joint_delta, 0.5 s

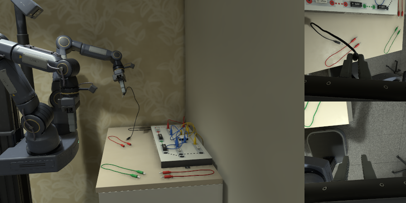R joints 11 -17 -13 115 -23 74 -18, 247 -390 1066, 0 0 -100, 0 -100 0, 25. L joints 21 6 11 98 8 67 -21, 433 249 1091, 18 -45 -87, -16 -89 43, 11. Torso joints 512. Base. Camera 463 -1474 1371, 8 98 -20, 100 -9 -3

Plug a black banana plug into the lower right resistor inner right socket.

L510426501481534524288489 B500500500
